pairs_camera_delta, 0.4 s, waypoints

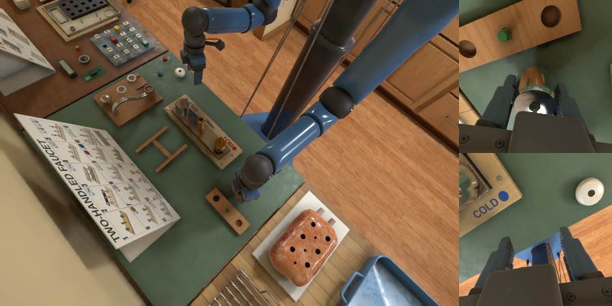R -132 -297 908, -13 40 91, -38 -87 32, 62. L 41 130 807, -13 40 91, -24 -90 36, 52. Base. Camera 1702, 13 -40 -91

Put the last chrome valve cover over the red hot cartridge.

R: position x=+0 y=+0 z=+0 | L: position x=-41 y=-137 z=-42 rotation rx=+0.2 ry=-0.1 rz=+0.1 grip=-11 | base forward=+0 left=+0 turn_left=+0.0
